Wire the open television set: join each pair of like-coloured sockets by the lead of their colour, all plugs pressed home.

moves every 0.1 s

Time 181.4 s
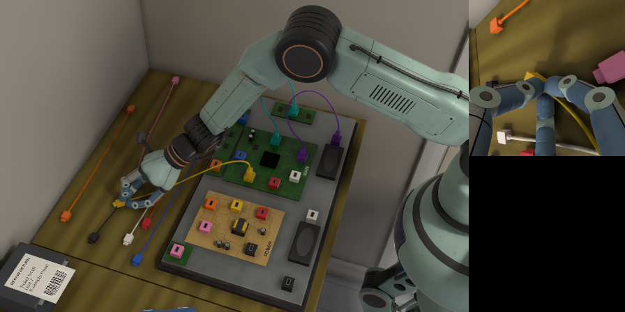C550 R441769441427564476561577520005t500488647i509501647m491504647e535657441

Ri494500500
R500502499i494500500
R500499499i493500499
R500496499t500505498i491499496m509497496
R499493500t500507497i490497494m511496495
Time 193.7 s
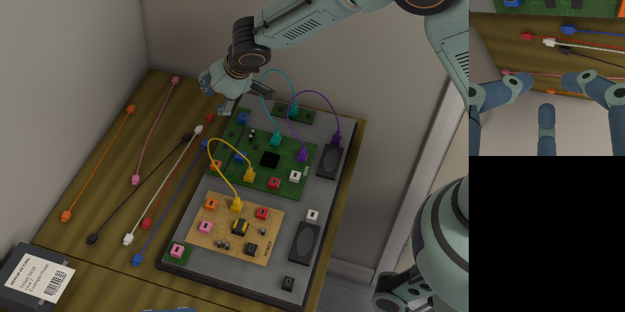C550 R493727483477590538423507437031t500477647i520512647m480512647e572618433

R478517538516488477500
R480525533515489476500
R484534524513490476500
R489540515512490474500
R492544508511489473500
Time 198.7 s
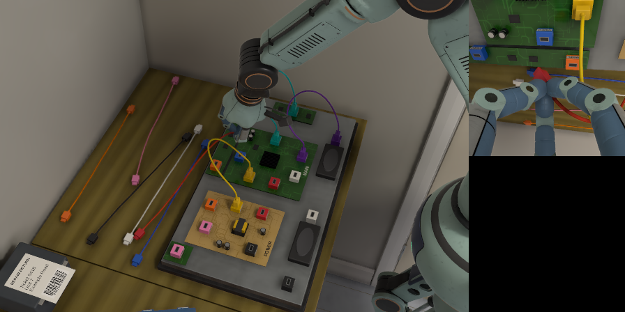C550 R505734461482596522419498441000t500492646i508503647m493502646e574615429

R519479460486519520500
R520480458486519520500
R521482456487519520500
R522486454487519519500
R522500454486519515500
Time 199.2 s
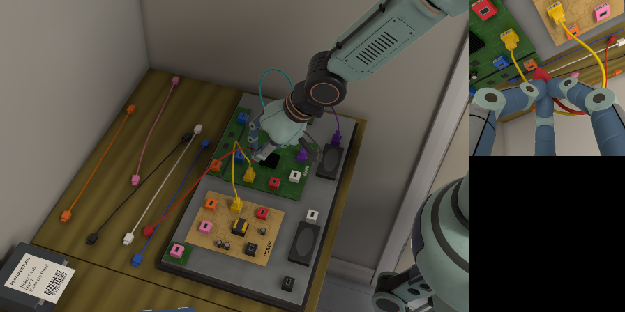C550 R514725440455589511413459474000t500492646i508503647m493502646e597602420

R519517458486520511500
R512535469488522507500
R506545483491522503500
R502544493495517500500
R502536497497512499500
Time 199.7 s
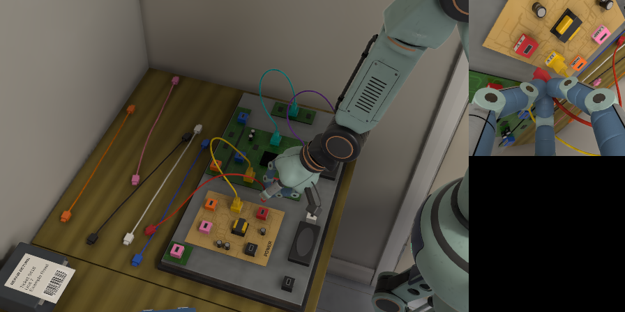C550 R520745426450585515416448517000t500492646i508503647m493502646e583608417

R501519499499506499500
R501505500
hold
hold
hold
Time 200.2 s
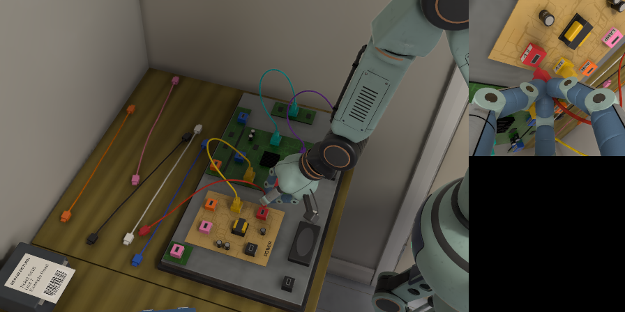C550 R521748426451586516416449520000t500492646i508503647m493502646e578611417

hold
hold
hold
hold
hold
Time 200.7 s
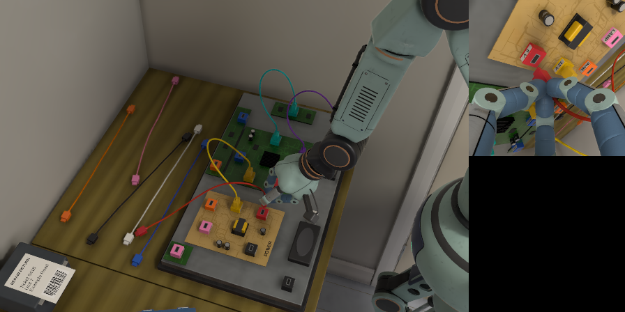C550 R521748426451586516416449520000t500492646i508503647m493502646e578611417

hold
hold
hold
hold
hold
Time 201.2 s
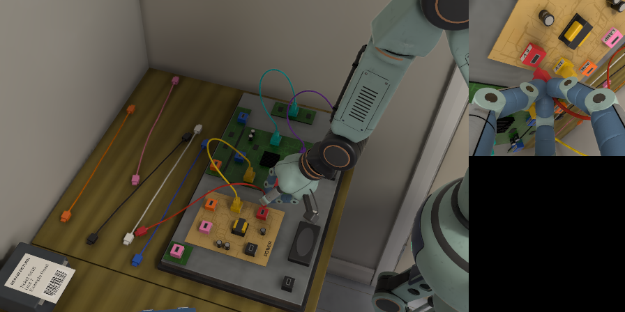C550 R521748426451586516416449520000t500492646i508503647m493502646e578611417

hold
hold
hold
hold
hold
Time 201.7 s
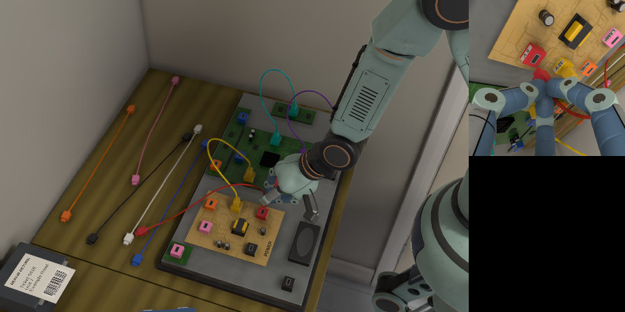C550 R521748426451586516416449520000t500492646i508503647m493502646e578611417

hold
hold
R498505498499502502500
R497509496499504503500
R498509496499503501500
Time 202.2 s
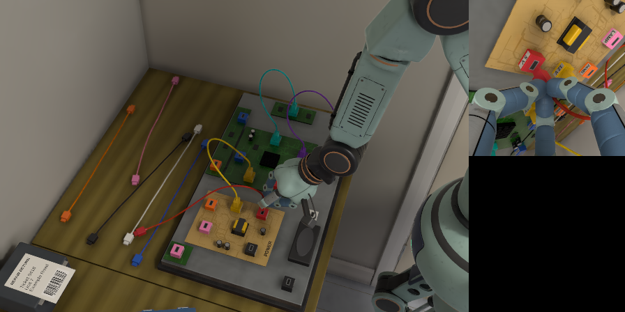C550 R520750425450585517418447523000t500492646i508503647m493502646e575612416

R499506499
R500504500
R501504500
R501504500
R501504500
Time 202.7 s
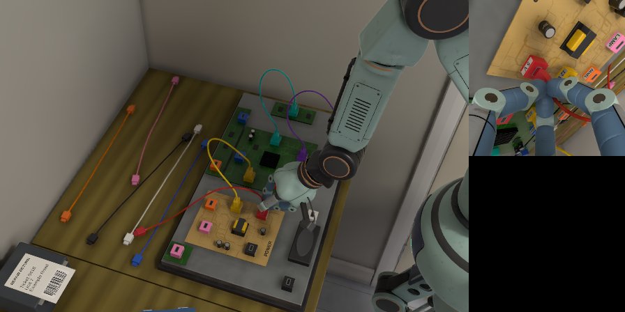C550 R520752425450585516418447524000t500492646i508503647m493502646e573614416

R501505500
R501507499500500500500
R501509499
R502510499
hold
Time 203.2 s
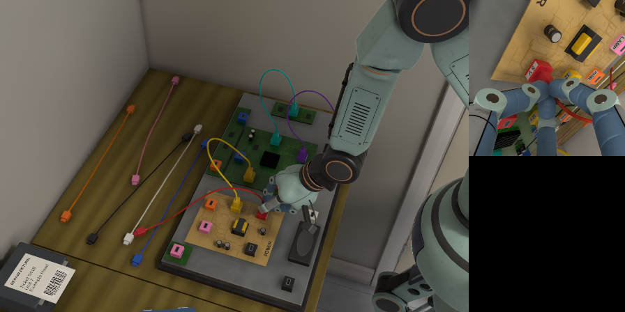C550 R521754425449584517419446524001t500494645i508506647m491505647e571616416

R500506499
hold
R500500500500500500500
Ri492494495
hold
R500501500
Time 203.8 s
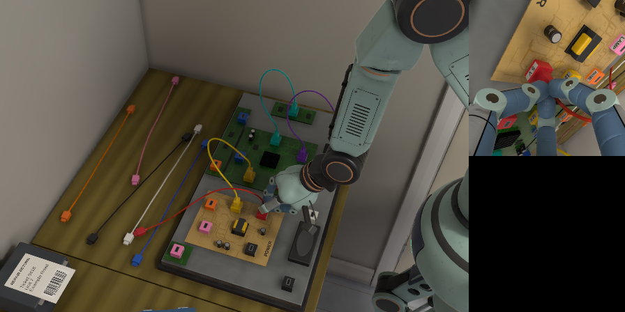C550 R521754425449584517419446524000t500494645i508505647m492504647e571616416

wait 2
R500505500500500499500
R501509499499500498500
R501510499
R500510500
hold
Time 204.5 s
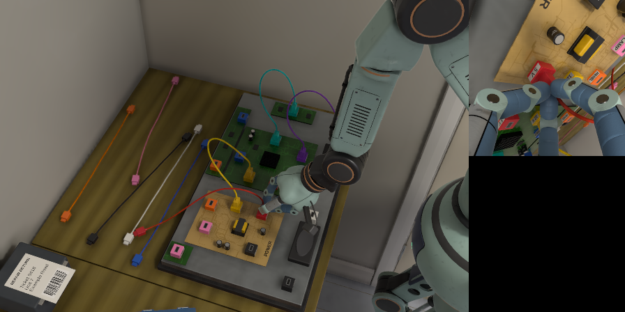C550 R521754425449584517419446524002t500495645i509507647m492507647e570616416

hold
R498506500
R497503500
R497501501
R497499501
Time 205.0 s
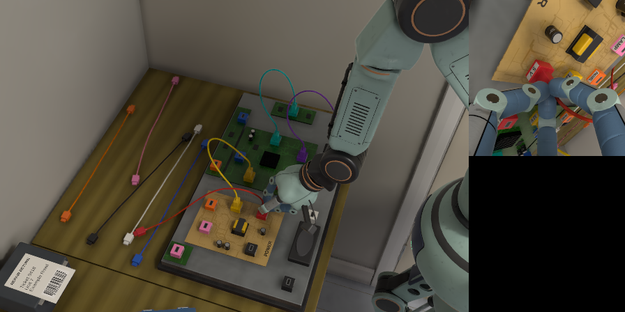C550 R521754425450585517419447524000t500494645i508505647m492504647e571616416

R497498500
R498498500
R499498500
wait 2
Rt500505498i491496495m509496495
hold
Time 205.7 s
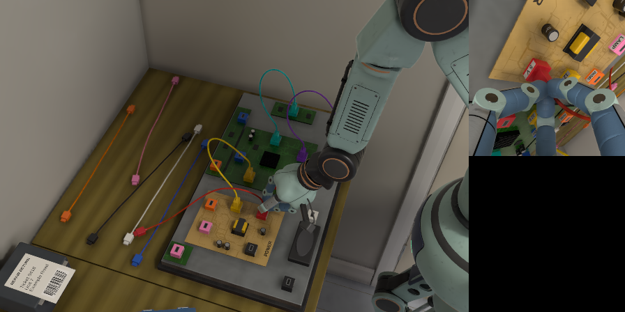C550 R520753425450585516418448524000t500493646i507503646m493503647e572615416

Rt500500499i496499497m504499497
Rt500490500i506504499m494505499
Rt500484501i513508500m488509500
Ri514509501m487509501
Ri510506501m490507501
Rt500497500m496503500
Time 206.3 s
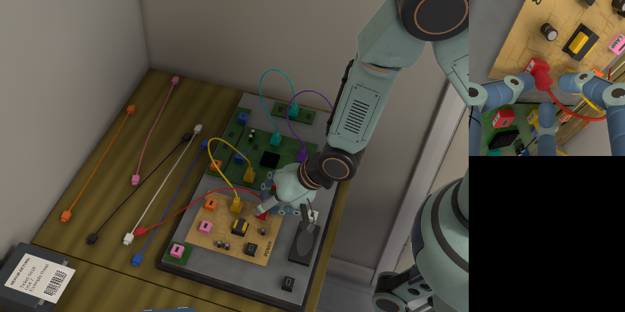C550 R520753425450585516418448524027t500478647i518510646m482510646e572615416

Ri501501500m499501500
hold
hold
R500498500
R501483498500499503500
R499467496501498507500
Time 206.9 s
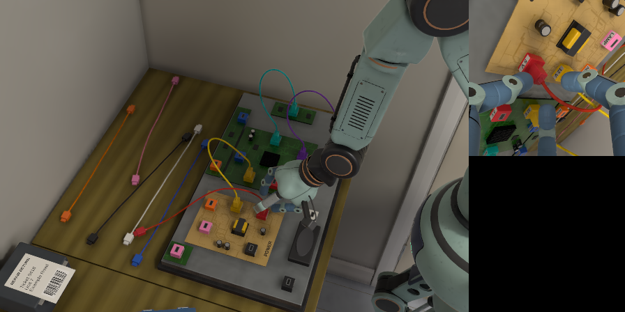C550 R520748424447584516420445523032t500477646i521512646m480512647e575613416

R491455496502497510500
R481449497503495513500
R476446499507489514500
R477445501513484514500
R481444502516482514500
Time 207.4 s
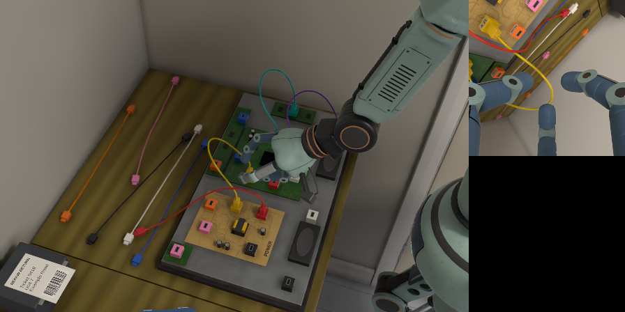C550 R509719424426566514433425499032t500477646i521512646m480512647e596602415

R484444502518481514500
R487444503521481514500
R490446504523482513500
R494454503523483511500
R497464502524483509500
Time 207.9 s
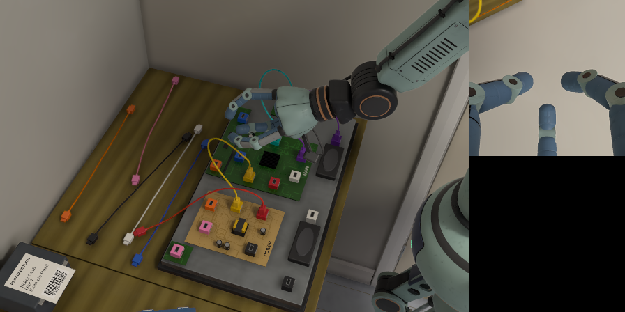C550 R504690425410542507460424448032t500477646i521512646m480512647e615597414

R498484500525483505500
R498504498525482501500
R496523497523481497500
R492532496522480495500
R480527498523479497500
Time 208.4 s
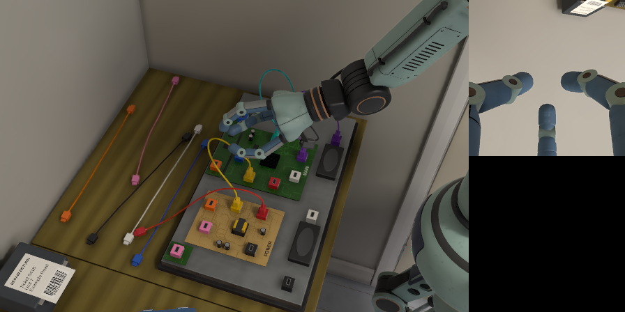C550 R502695424410543495483453413032t500477646i521512646m480512647e609598416

R467517500523479501500
R460513502522479504500
R458513503522479506500
R458515504522478507500
R460518504521478507500
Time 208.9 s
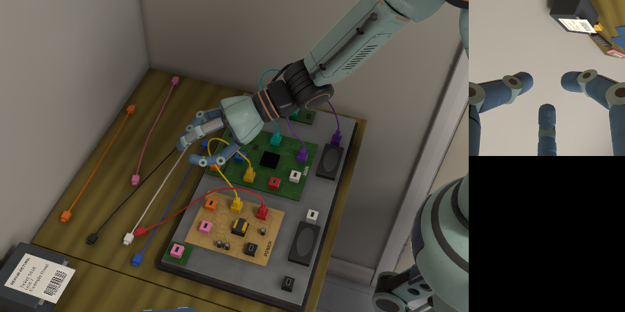C550 R481704424412542477523495403032t500477646i521512646m480512647e586607424

R464522503521478507500
R467526503521478507500
R470532503520478507500
R475536502519477507500
R481539502519477507500
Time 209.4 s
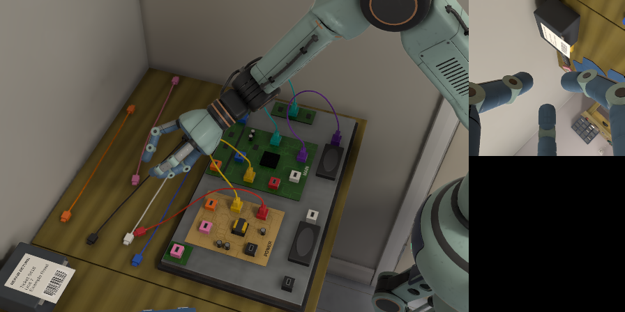C550 R463722425423545455562539432032t500477646i521512646m480512647e565624434

R486541502519477508500
R490541502518477508500
R492542501518476508500
R492541500518476509500
R492541500517476510500
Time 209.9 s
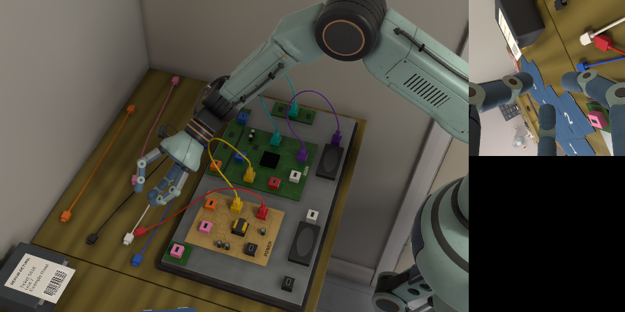C550 R458745425439552440573566482032t500477646i521512646m480512647e551645441

R493540499516476510500
R494537498515478509500
R494533496510484507500
R495530495505491504500
R497519497502496501500
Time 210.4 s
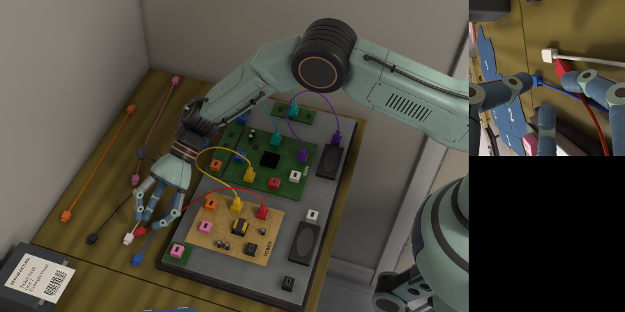C550 R455763423452557434565574517032t500477646i521512646m480512647e543665443

hold
hold
hold
R499505500504502503500t500505500i496498500m504497500
R498510500507502506500
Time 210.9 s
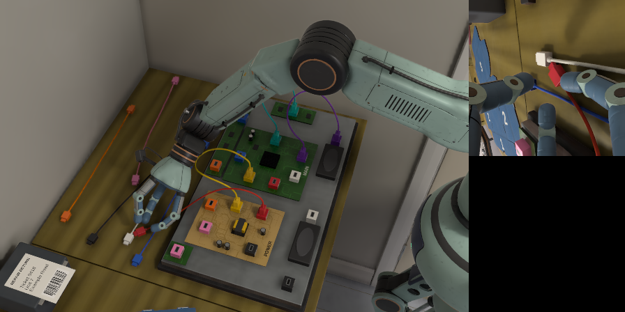C550 R455765423451558435563575519030t500477646i520512647m480512647e543666443

R499510500506502504500i496498500m504497500
R500509500t500505500i496497500m504497500
R500508500500500500500i496498500m504498500
R500508500t500505500i496500501m505498500
R500507499t500505500i497502501m505498500
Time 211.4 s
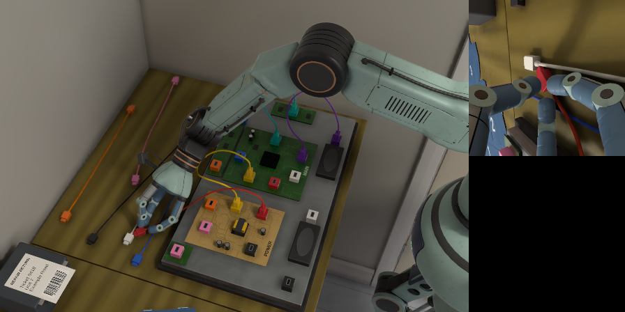C550 R454769424447560439561576522013t500485646i512502645m486508647e542667442

R500506498t500505500i497503502m505497500
R500506498t500505500i497504502m505497500
Rt500505500i497504502m505497500
R500505498t500506500i496504502m505497500
Rt500507499i495503501m505497499
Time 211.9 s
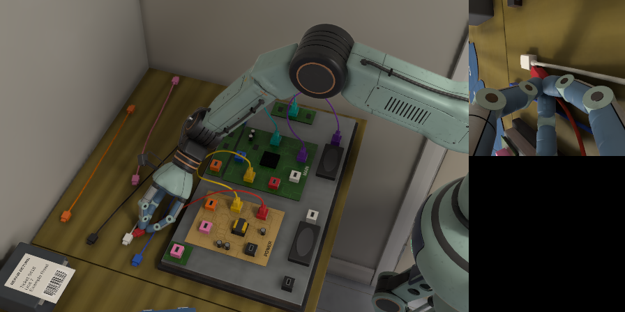C550 R454770424447560440560576523002t500490648i508498646m493504647e542668442

Rt500503499i494503501m506497500
R500503498i493502500m506497499
R500501498i492502500m506497499
R499497498t500512495i490500495m508496494
R499493499t500513495i489499494m510495494
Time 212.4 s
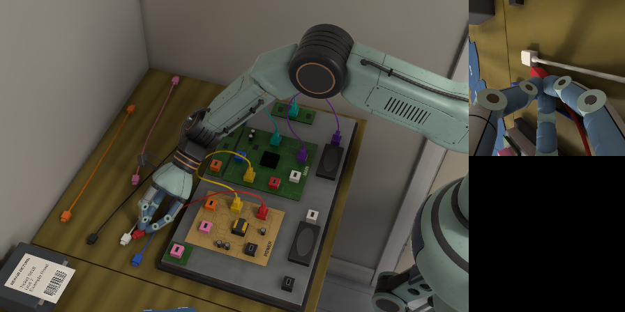C550 R454769423448560439561576522000t500491648i507500648m495503648e542667442

R500490500t500513494i488498493m511494493
R501486500t500512494i487496493m511493493
R500481500t500512494i486495492m512492492
R500475500t500513493i485494491m513491491
R501472500t500514493i483493490m514490490
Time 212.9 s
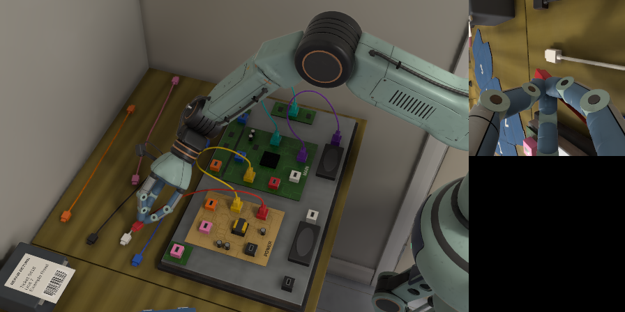C550 R454759423448559439561576522000t500492648i507501648m496504648e544660441

R500469500t500515492i482493489m515490489
R500469500i481492488m516489488
R500469500t500516491m517489487
R500469500t500517491i479491487m518488487
R500469500
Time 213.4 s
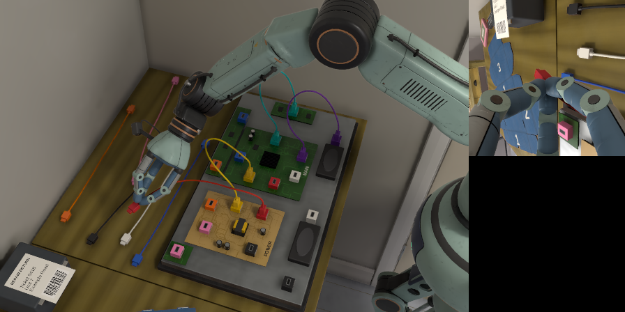C550 R454742423447559439561576522000t500493648i507501648m496504648e549648440

R500471500
R500482500
Ri479491486
hold
hold
R500500500
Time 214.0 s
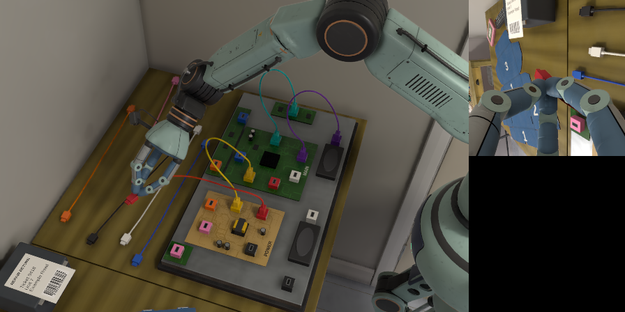C550 R454735423448559439561576522000t500493648i507501648m496504648e551643439

hold
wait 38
R502487500496506498500
R503475501492512496500
R505469501488518493500
R507468501484522491500
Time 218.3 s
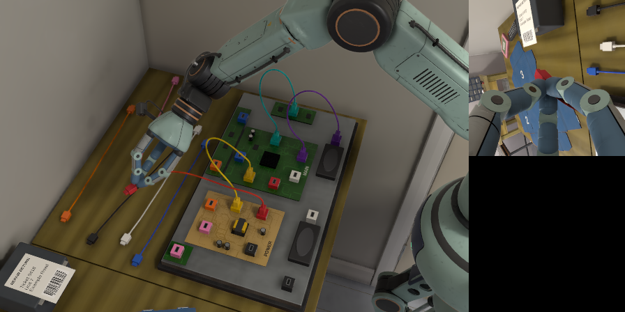C550 R455727424441556442567574502000t500493648i507501648m496504648e556636437

R508468501482523491500
R511470503481523491500
R516475504481522490500
R521480505481522489500
R525486507481522489500
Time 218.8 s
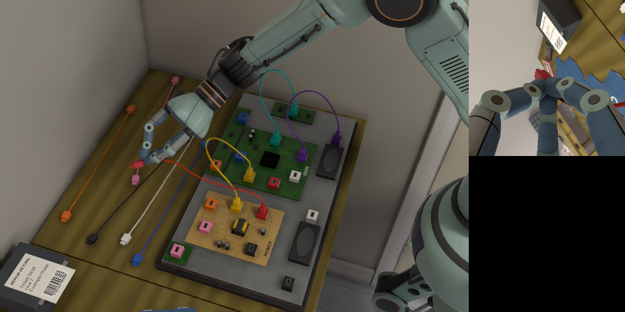C550 R463712426427549452569552449000t500493648i507501648m496504648e568621434

R527491507482521489500
R528494508481521489500
R528496508481521489500
R529499508481522489500
R528500507481522490500
